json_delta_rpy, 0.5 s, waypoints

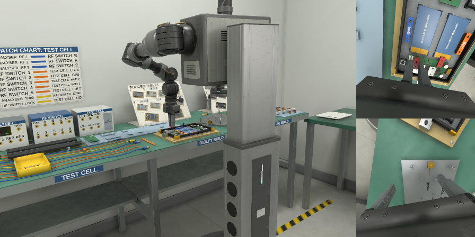R 467 -300 116, 0 0 -100, 76 65 0, 110. L 452 58 61, 1 0 -100, -100 -6 -1, 13. Base. Camera -914 798 434, 85 -49 -21, -50 -86 -4

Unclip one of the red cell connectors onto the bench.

{"right": {"position": {"x": 0.2, "y": 0.5, "z": 0.1}}, "left": {"position": {"x": 47.9, "y": 107.5, "z": 2.3}, "rotation": {"roll": 0.0, "pitch": 0.1, "yaw": 0.0}, "grip": 0.00}}
